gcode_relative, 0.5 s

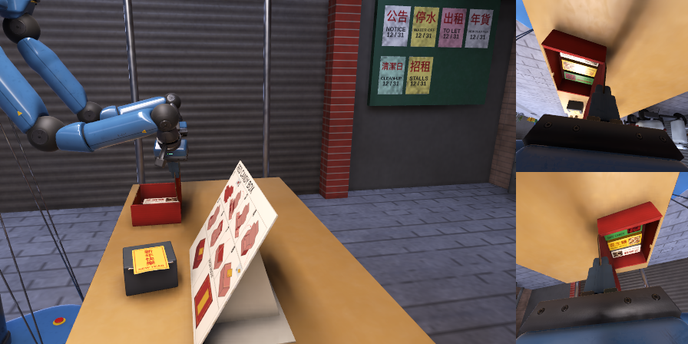R 601 -152 192, 7 52 -85, -99 14 0, 2. L 603 169 192, 7 -53 -85, 99 12 0, 2. Base. Camera 637 -1332 502, 19 95 -26, 98 -19 1

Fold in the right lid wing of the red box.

T1 G91 G1 X-33.1 Y15.5 Z-2.4 A2.1 B-2.1 C-38.9 S0.4
T2 G91 G1 X-33.2 Y-15.3 Z-2.9 A-1.9 B-1.9 C38.8 S0.0
